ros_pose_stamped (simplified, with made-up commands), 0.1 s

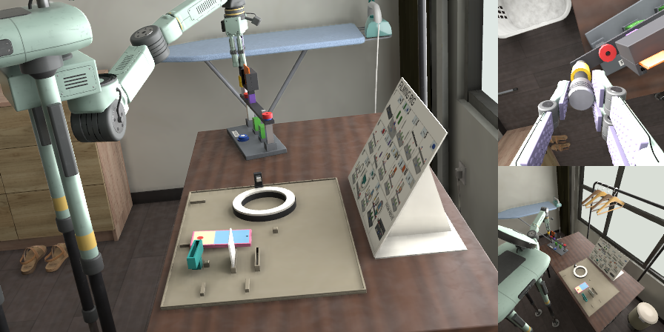R 803 329 1012, 1 0 -100, -70 -71 -1, 25. Base. Camera -126 -1606 1497, 39 84 -38, 88 -46 -11
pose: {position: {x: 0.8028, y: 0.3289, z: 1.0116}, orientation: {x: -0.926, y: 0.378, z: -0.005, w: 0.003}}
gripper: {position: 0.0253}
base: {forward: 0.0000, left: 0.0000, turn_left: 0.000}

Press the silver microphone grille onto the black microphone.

pose: {position: {x: 0.8042, y: 0.3288, z: 1.0012}, orientation: {x: -0.926, y: 0.378, z: -0.003, w: -0.002}}
gripper: {position: 0.0160}
base: {forward: -0.0001, left: 0.0002, turn_left: 0.000}
